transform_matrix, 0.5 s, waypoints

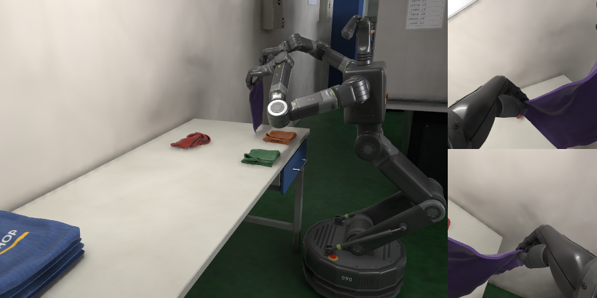R 554 -112 1149, 43 -12 -90, 90 -3 43, 0, tips 16 43 124, 22 53 126, 3 47 125, -13 47 122, -28 49 109. L 547 83 1084, 43 -23 -87, -90 -16 -40, 0, tips 15 -44 124, 23 -54 127, 3 -50 127, -13 -47 122, -28 -49 109. Base. Camera -92 1843 1405, 39 -86 -33, -91 -41 -3
right matrix: 0.080 0.902 0.425 0.554 0.992 -0.031 -0.121 -0.112 -0.096 0.431 -0.897 1.149; gripper: 0.000; thumb: 0.016 0.043 0.124; index: 0.022 0.053 0.126; middle: 0.003 0.047 0.125; ring: -0.013 0.047 0.122; little: -0.028 0.049 0.109
left matrix: 0.053 -0.903 0.427 0.547 -0.960 -0.164 -0.229 0.083 0.277 -0.398 -0.875 1.084; gripper: 0.000; thumb: 0.015 -0.044 0.124; index: 0.023 -0.054 0.127; middle: 0.003 -0.050 0.127; ring: -0.013 -0.047 0.122; little: -0.028 -0.049 0.109
base: 0.000 0.000 0.000

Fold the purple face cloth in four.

right matrix: 0.017 0.887 0.461 0.543 1.000 -0.009 -0.021 -0.126 -0.014 0.461 -0.887 1.110; thumb: 0.021 0.081 0.100; index: 0.018 0.025 0.112; middle: 0.006 0.035 0.118; little: -0.028 0.050 0.109
left matrix: 0.002 -0.886 0.463 0.542 -0.999 -0.022 -0.039 0.084 0.045 -0.463 -0.885 1.101; gripper: 0.001; thumb: 0.021 -0.085 0.100; index: 0.018 -0.028 0.114; middle: 0.005 -0.035 0.118; ring: -0.013 -0.046 0.122; little: -0.028 -0.050 0.109
